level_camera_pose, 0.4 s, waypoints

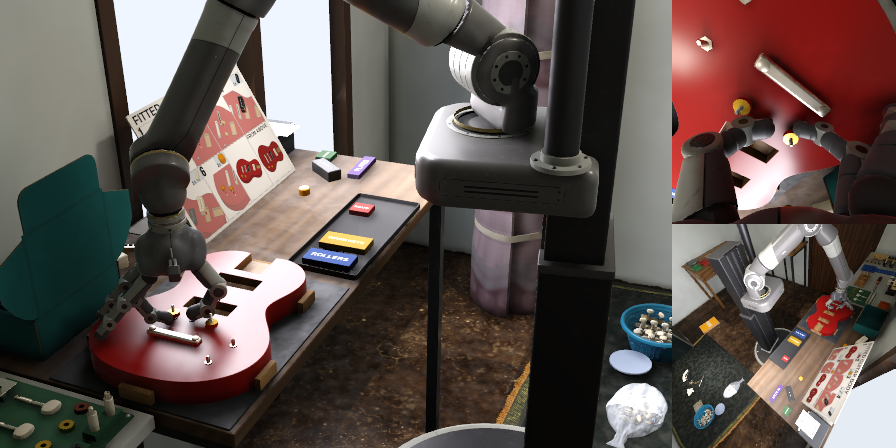R -284 802 1265, 0 100 0, -98 0 -18, 22, tips 0 -24 158, 30 124 157, 0 22 160, -30 124 157. Base. Camera 855, -1 45 89, 100 3 0
R429700566500600500402500482022t500500500i500500500m500500500r500500500 B500500500

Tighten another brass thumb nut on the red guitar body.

R423700572501600500402501482021t500499500m500499499r500501500
